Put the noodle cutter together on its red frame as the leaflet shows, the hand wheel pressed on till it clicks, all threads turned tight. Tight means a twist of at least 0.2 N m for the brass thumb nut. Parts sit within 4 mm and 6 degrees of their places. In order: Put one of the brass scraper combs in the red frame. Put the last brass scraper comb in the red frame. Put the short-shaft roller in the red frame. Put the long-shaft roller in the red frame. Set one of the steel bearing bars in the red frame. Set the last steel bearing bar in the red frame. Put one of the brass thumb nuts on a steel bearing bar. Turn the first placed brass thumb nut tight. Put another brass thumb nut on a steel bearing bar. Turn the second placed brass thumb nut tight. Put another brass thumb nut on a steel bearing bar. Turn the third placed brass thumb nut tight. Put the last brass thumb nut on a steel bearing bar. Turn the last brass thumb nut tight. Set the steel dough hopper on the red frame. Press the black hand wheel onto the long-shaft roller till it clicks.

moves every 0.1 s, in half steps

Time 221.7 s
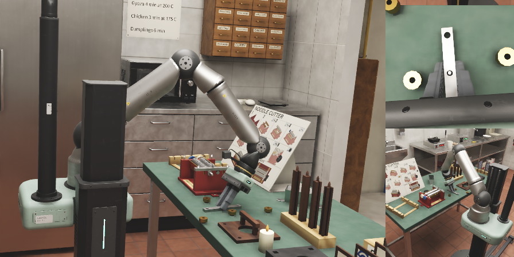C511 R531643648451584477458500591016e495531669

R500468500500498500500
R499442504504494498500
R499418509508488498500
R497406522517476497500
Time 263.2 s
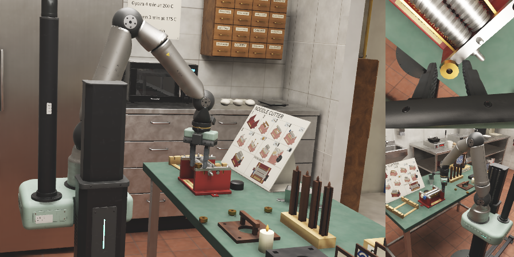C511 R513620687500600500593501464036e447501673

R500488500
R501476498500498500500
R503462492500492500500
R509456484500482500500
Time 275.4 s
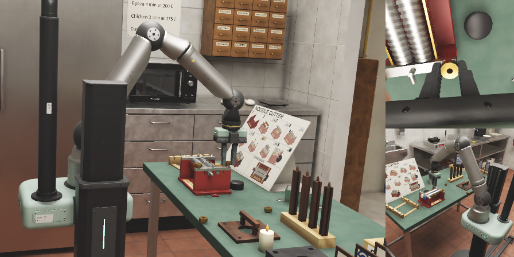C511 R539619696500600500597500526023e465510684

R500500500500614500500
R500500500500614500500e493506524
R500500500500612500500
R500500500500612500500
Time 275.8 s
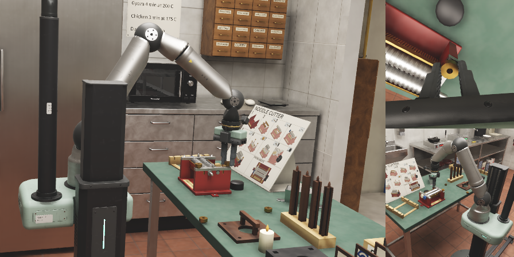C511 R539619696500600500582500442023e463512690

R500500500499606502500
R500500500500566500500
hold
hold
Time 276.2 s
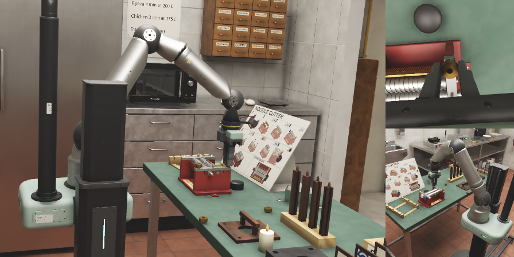C511 R539619696500600500533500406023e462513695

R500500500500500500500
hold
R500500500500492500512
R500500500500452500500
R500500500500410500500e509490470
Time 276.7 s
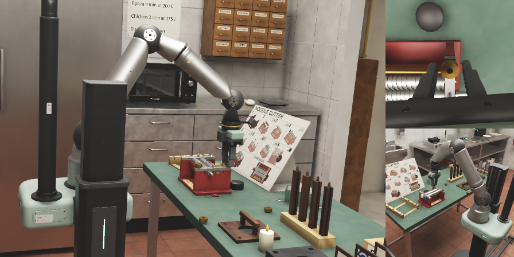C511 R539619696500600500548500412035e463513693

R501500498498392499500
R501500498498388499500
R499500502500388500500
R500500500500388500500
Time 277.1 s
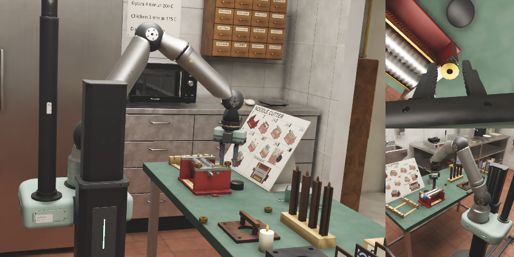C511 R539619696500600500597500478035e464511687

R500500500500388500500
R500500500500390500500e509496470
R500500500500390500500
R500500500500388500500
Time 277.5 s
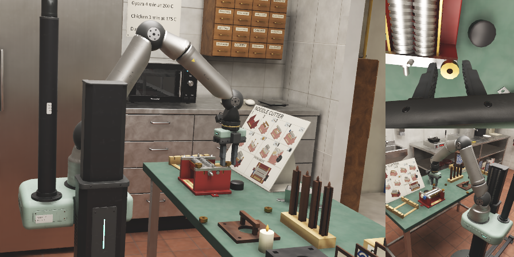C511 R539619696501600500581499559035e466510681

R501500503500388500500
R500500500500388500500
R500500500500388500500
R500500500500390500500e510500471
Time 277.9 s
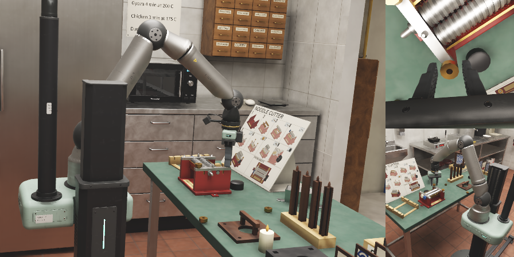C511 R539619696501600501507499600035e467509676

R500500500500390500500
R501500498500388500500
R500500500500388500500
R500500500500388500500
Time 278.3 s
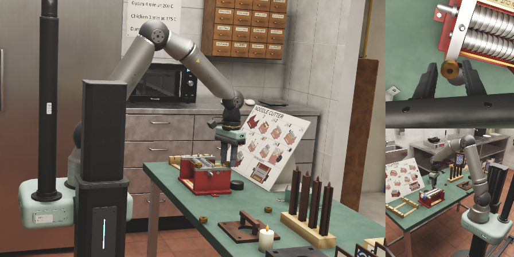C511 R540619696500600501429499570035e469509670

R500500500500388500500
R500500500500390500500
R498500499500390500500e511502474
R498500499500396500500
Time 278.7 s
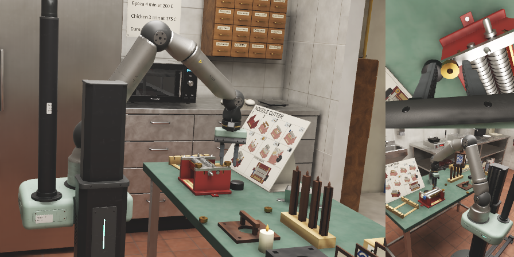C511 R539619696499600501400499492035e471510665

R500500500500436500500
R502500501500478500465
R500500500
hold
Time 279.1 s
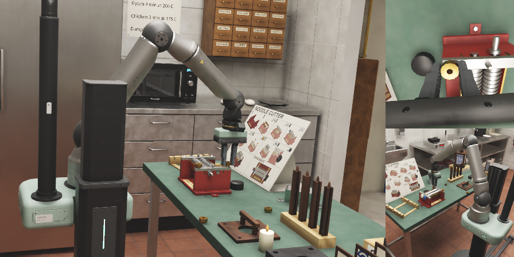C511 R539619696499600500407499463024e472510663

hold
R500500500500510500500
R500500500500548500500
R500500500500590500500
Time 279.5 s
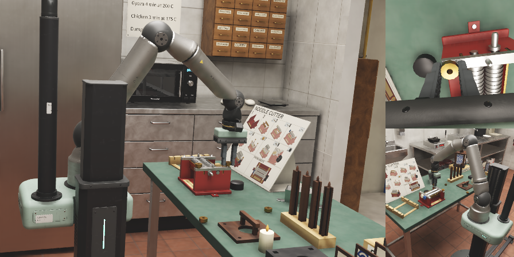C511 R539619696499600501402499479023e472510665

R500500500498610499500
R500500500500612500500
R500500500500612500500e493500517
R500500500500612500500
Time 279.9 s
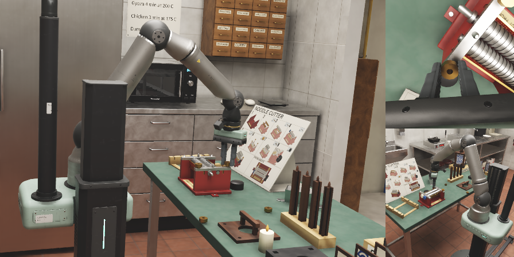C511 R539619696500600501420500560023e470509670

R500500500500612500500
R500500500500614500500
R500500500500614500500
R500500500500612500500
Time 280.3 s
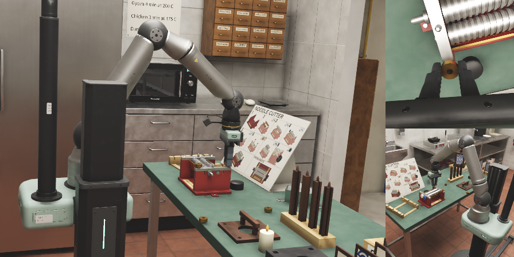C511 R539619696500600500495500600023e468509675

R500500500500612500500e495502518
R500500500500612500500
R500500500500612500500
R501500498500612500500
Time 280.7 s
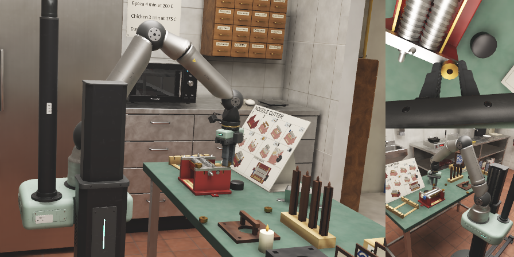C511 R539619696501600500572500569023e466510680

R501500498500612500500
R500500500500612500500
R500500500500612500500e494504523
R500500500500612500500
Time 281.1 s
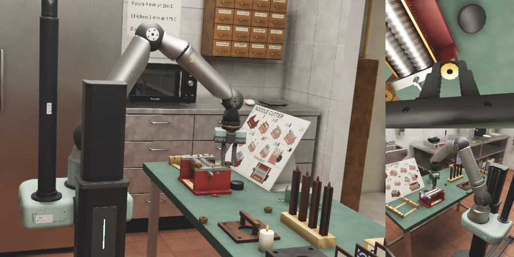C511 R539619696500600500599500490023e465511686

R500500500500614500500
R500500500500614500500
R500500500500612500500
R500500500500604500500e495508525
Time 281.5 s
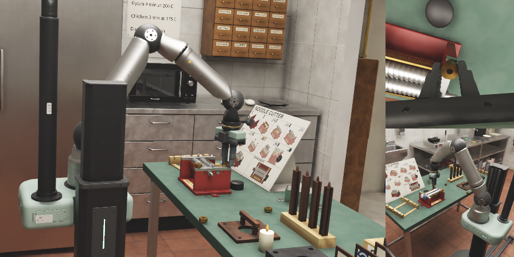C511 R539619696500600500556500417023e463513693

R500500500500564500500
R500500500500522500500
hold
hold
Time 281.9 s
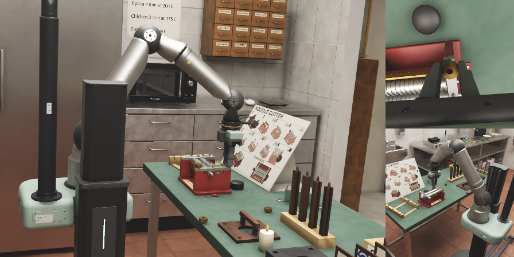C511 R540619696500600500530500405023e463513695

R500500500500450500512
R500500500500402500500
R501500498500386500500
R500500500500386500500
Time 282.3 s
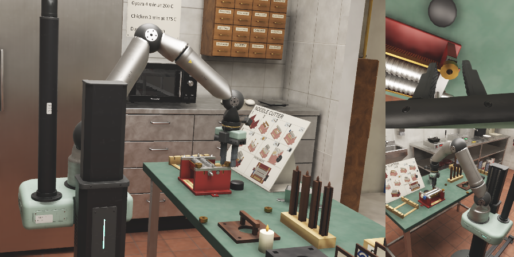C511 R540619696500600499571500429035e464512690

R498500499500386500500
R500500500502386501500e509492465
R500500500502386501500
R500500500500386500500
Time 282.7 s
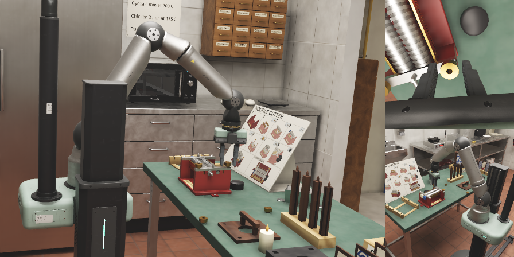C511 R540620696500600500598500521035e465510683

R499500502500386500500
R500500500500386500500
R501500498500386500500
R500500500500386500500e509498470
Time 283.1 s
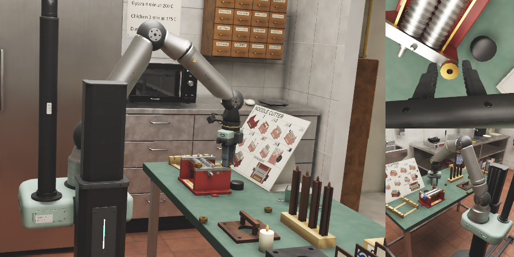C511 R539620696500600500546500589035e467509678

R500500500500388500500
R500500500500388500500
R500500500500386500500
R500500500500386500500
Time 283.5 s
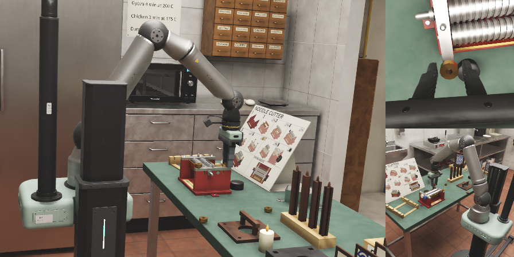C511 R539620696500600500461500592035e469509673

R500500500500386500500
R500500500500394500500
R500500500500434500500
R500500500500478500465
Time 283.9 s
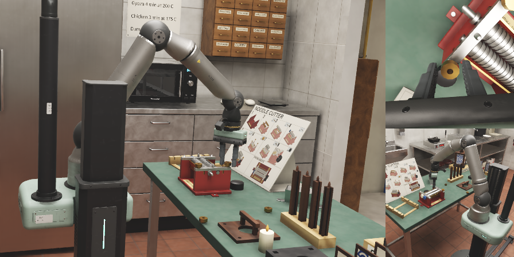C511 R540619696500600500411500546035e470509669

hold
hold
hold
R500500500500508500500
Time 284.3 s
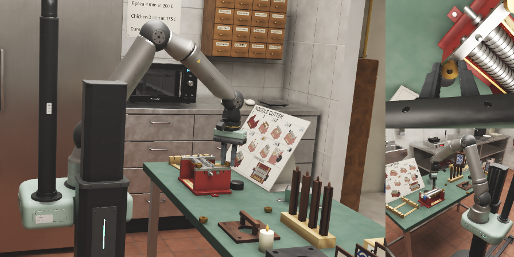C511 R539619696500600500410500543023e470509669

R500500500500550500500e499500504
R500500500500592500500
R500500500500610500500
R500500500500614500500
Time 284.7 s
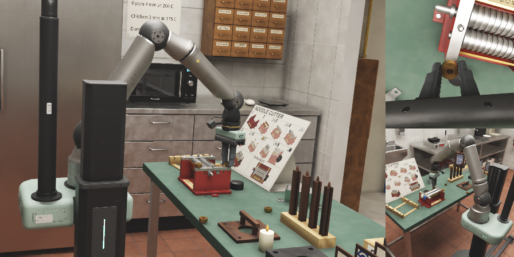C511 R539619696500600500448500586023e469509672

R500500500500614500500
R500500500500614500500
R500500500500614500500e495502518
R500500500500614500500
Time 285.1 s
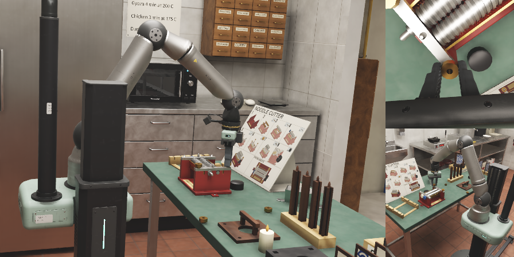C511 R539620696500600500533500594023e467509677

R500500500500614500500
R500500500500614500500
R500500500500614500500
R500500500500614500500
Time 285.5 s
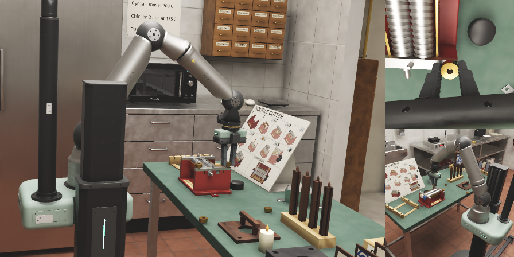C511 R539620696500600500594500534023e465510683

R500500500500614500500e495504521
R500500500500614500500
R500500500500614500500
R500500500500614500500
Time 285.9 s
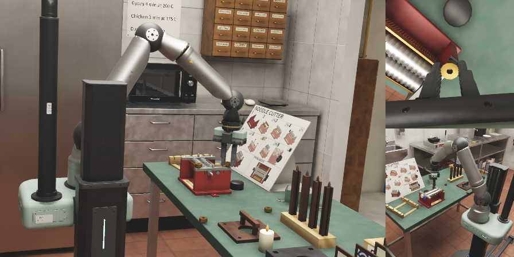C511 R539620696500600500586500450023e464511689

R500500500500614500500
R500500500500606500500
R500500500500566500500
hold
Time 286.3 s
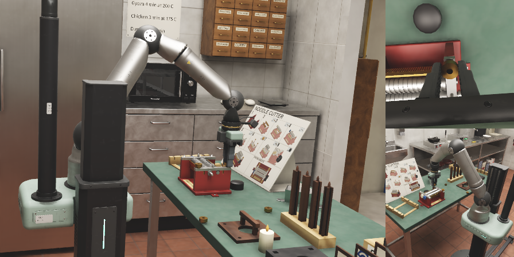C511 R539620696500600500531500405023e463513695

hold
R500500500500500500500
R500500500500492500512
R500500500500452500500e505492479
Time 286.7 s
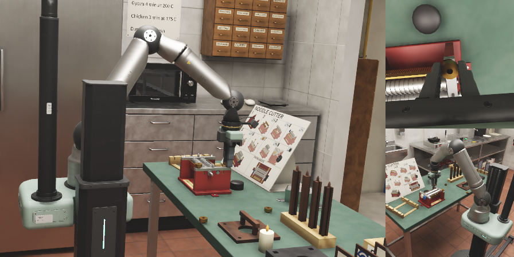C511 R539620696500600500533500405025e463513695

R500500500500408500500
R501500498500388500500
R500500500500386500500
R500500500501386498500
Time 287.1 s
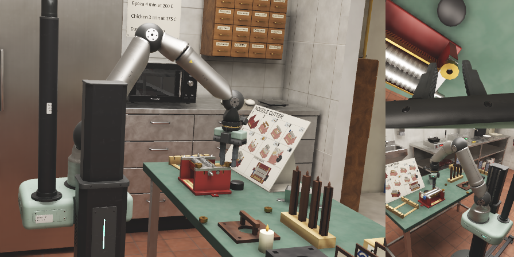C511 R540620696500600500590500456035e464511689

R500500500500386500500
R500500500500386500500
R499500502502386501500e510494468
R498500499502386501500
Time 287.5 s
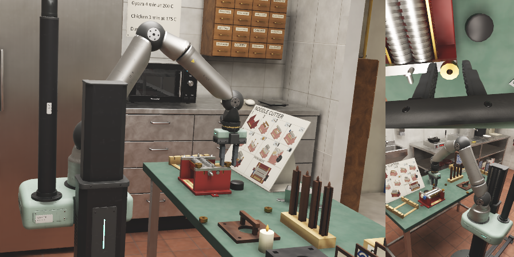C511 R539620696500600500591500542035e466510682

R500498500500386500500
R502500501500386500500
R500500500500388500500
R500500500500386500500e509500472
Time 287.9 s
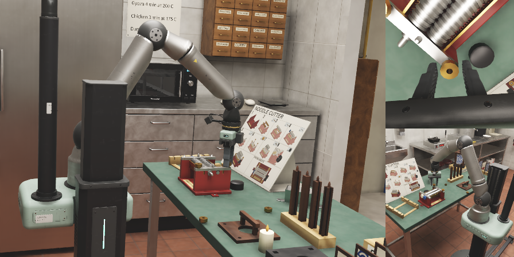C511 R540620696500600500536500593035e468509677

R500500500500386500500
R501500498500386500500
R499500502500386500500
R500500500500386500500
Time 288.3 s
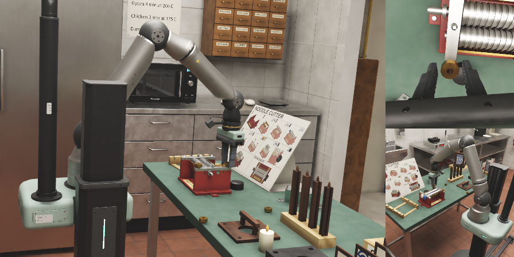C511 R539620696500600500442500581035e469509672

R500500500500394500500
R500500500500436500500
R500500500500480500465
hold
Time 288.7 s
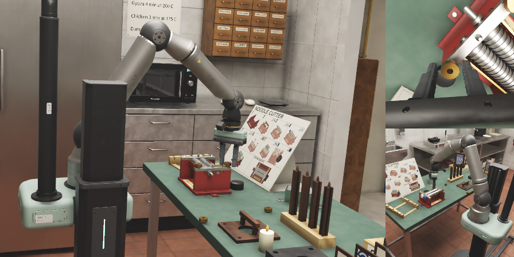C511 R540620696500600500410500543035e470509669

R500500500500500500500
hold
R500500500500508500500
R500500500500550500500e499500504
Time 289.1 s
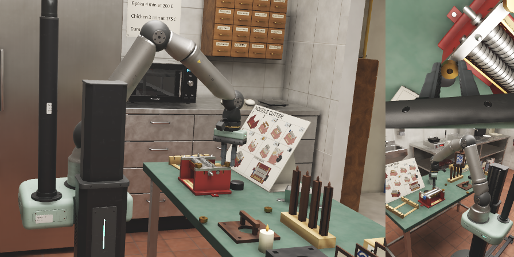C511 R539620696500600500410500543023e470509669

R500500500500592500500
R500500500500610500500
R500500500500614500500
R500500500500614500500
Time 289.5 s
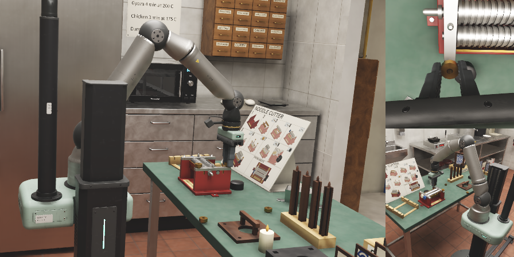C511 R539620696500600500469500595023e469509673

R500500500500614500500
R500500500500614500500e495502518
R500500500500614500500
R500500500500614500500
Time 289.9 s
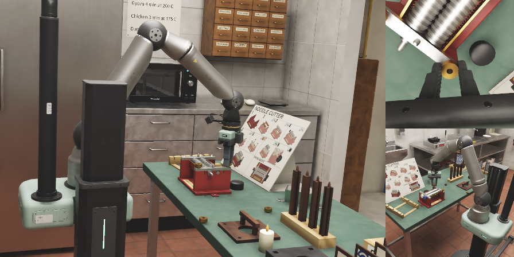C511 R539620696500600500553500585023e467510678

R500500500500614500500
R500500500500614500500
R500500500500614500500
R500500500500614500500e495504521
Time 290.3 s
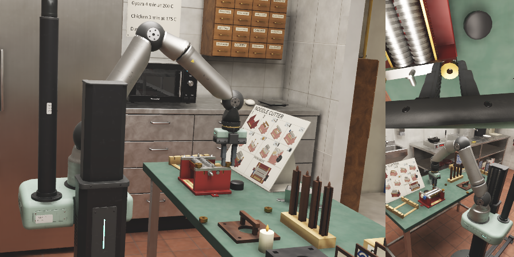C511 R539620696500600500599500513023e465510685

R500500500500614500500
R500500500500614500500
R500500500500614500500
R500502500500614500500
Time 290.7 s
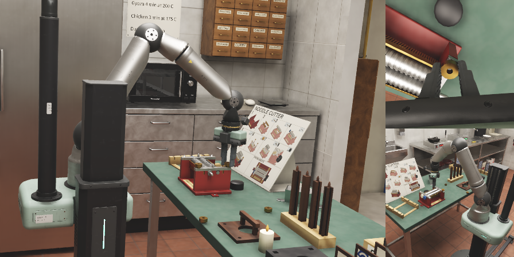C511 R539620696500600500580500440023e463512691

R500500500500606500500
R500500500500564500500
R500500500500522500500
hold
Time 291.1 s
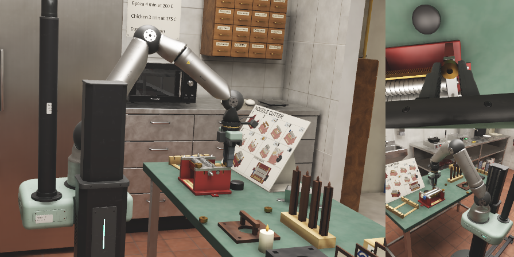C511 R539620696500600500531500405023e462513695

hold
R500500500500450500512e506494477
R500500500500402500500
R501500498500386500500
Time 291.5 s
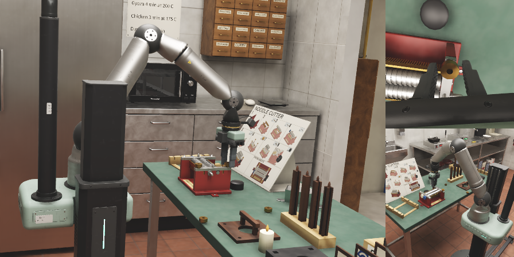C511 R539620696500600500554500416035e463512691

R500500500500386500500
R500500500500386500500
R500500500500386500500
R499500502500386500500
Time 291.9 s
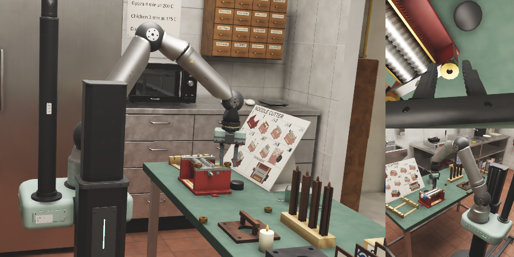C511 R540620696500600500600500499035e465511685

R500500500499386502500e512494469
R500500500499386502500
R500500500502386501500
R499500502502386501500
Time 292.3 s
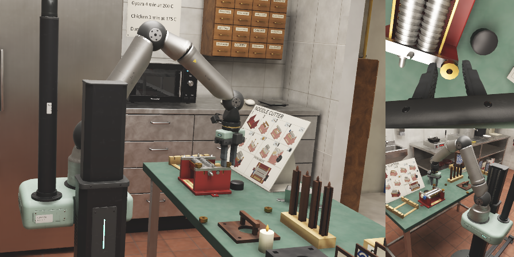C511 R539620696500600500565500576035e467510679

R500500500500386500500
R501500498500386500500
R500500500500386500500
R500500500500388500500e508500471
